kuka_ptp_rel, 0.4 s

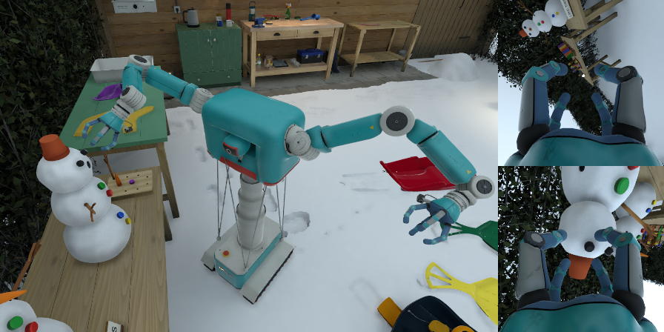R joints 116 85 -95 123 60 -67 22, 541 -318 489, 83 -12 -55, 40 81 43, 56, tips 0 -35 123, 35 0 123, 0 34 123, -34 0 123. L joints 44 134 -117 72 36 93 72, 151 712 417, 82 -39 -42, -49 -11 -86, 56, tips 0 34 123, 34 0 123, 0 -35 123, -35 0 123. Torso joints 385. Base. Camera 835 623 1028, -62 -48 -62, -62 79 1

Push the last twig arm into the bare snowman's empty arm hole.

R: PTP_REL {A1 -3.73, A2 10.59, A3 -0.72, A4 0.63, A5 10.60, A6 1.03, A7 -5.25}
R: GRIP(56.6)
L: GRIP(56.0)
